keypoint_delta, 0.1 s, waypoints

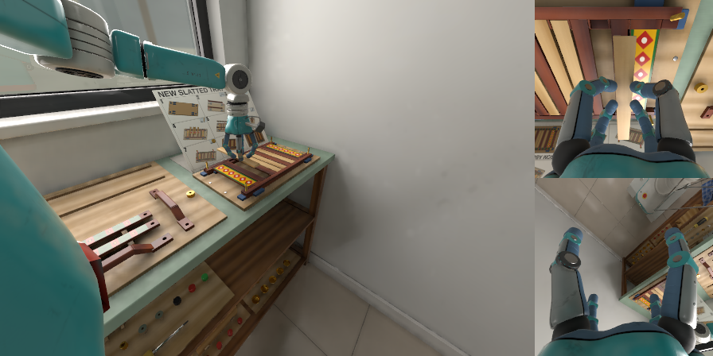R 291 -63 144, 0 100 0, -74 0 67, 126, tips 0 -73 123, 72 0 123, 0 72 123, -72 0 123. L -84 240 524, -1 100 -1, 6 -1 -100, 29, tips 0 20 122, 21 0 122, 0 -22 122, -22 0 123. Base. Head 42 32. Camera 331, 0 53 85, 100 0 0

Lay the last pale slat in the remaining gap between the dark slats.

R500500500500500500500500500 L535530515499500514501500486t500492497i487500494m500513494r514500494 B500500500 E495498
